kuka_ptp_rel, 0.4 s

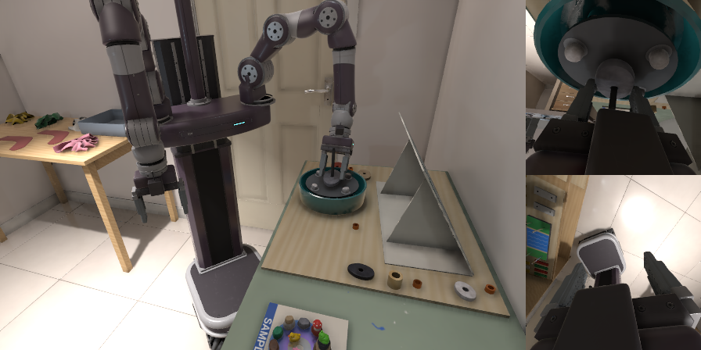R joints 10 16 42 109 0 13 0, 346 -237 935, 0 0 -100, -17 -98 0, 94. L joints 39 38 30 108 80 33 8, 375 290 903, 31 -43 -85, 81 59 0, 58. Torso joints 785. Base. Camera 1044 -270 1367, -80 37 -47, 45 89 -6

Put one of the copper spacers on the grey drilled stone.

L: PTP_REL {A1 0.09, A2 -0.02, A3 -0.14, A4 0.10, A5 -0.30, A6 -0.01, A7 0.28}
L: GRIP(71.7)
